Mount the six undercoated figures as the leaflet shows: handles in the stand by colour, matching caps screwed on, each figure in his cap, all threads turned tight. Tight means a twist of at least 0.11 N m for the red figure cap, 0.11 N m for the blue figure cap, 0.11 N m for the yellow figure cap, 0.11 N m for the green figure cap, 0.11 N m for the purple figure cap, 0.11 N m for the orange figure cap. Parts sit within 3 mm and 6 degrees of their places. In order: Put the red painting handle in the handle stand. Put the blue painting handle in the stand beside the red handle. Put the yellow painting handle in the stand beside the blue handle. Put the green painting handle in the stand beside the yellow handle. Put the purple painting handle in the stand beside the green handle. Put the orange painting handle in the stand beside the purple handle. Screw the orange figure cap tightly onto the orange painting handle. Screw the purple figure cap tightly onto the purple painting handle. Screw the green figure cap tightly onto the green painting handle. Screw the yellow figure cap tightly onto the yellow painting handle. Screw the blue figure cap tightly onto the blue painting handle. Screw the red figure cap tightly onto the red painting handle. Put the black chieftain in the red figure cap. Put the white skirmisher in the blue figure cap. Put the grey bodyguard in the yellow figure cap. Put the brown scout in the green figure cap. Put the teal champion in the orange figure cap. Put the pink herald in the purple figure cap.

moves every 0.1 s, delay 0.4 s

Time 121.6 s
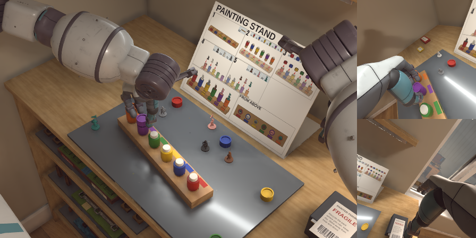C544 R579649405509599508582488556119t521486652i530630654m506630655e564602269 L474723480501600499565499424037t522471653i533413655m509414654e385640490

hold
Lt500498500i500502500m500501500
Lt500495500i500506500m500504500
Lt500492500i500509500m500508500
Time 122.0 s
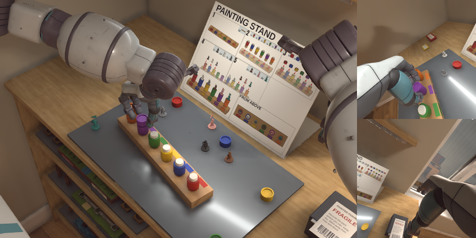C544 R579649405509599508582488556119t521486652i530630654m506630655e564602269 L474723480500600500571500429037t522471653i533413655m509414654e388642489

Lt500491500i500506500m500510500
Lt500502500i500501499m500504500
Lt500495498i500504498m500501499
Lt501482495i499510497m500505497
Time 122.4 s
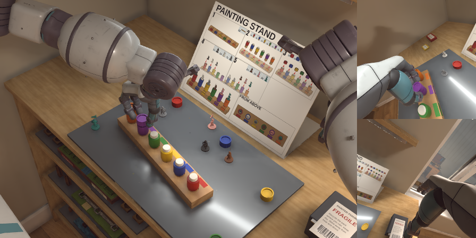C544 R579649405509599508582488556119t521486652i530630654m506630655e564602269 L474723480499600500571500429030t522467653i533417655m509416654e389642489

Lt503471491i498514496m499510495
L500501500500502500500t503470490i498515496m499512495
L500504500500511500500i498515496m499513495
L499506500500523500500
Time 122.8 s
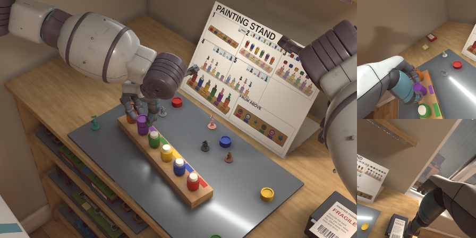C544 R579649405509599508582488556119t521486652i530630654m506630655e564602269 L474723480499600500571500429026t522466653i534420654m509420654e389642489

L499507500499539500500i497515495e474485505
L499507500499551500500e462479505
L498506501499558499500e450477504
L498506500499561499500e442478501
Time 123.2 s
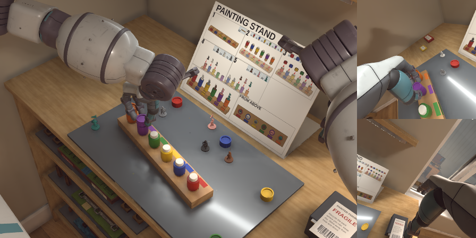C544 R579649405509599508582488556119t521486652i530630654m506630655e564602269 L474724480499600500564501423022t522463653i535421655m508420654e388641490

L497506500499562499500e439480497
L498506501499561499500e440480494
L498506501499557498500e449482492
L498506501499552498500e460484493
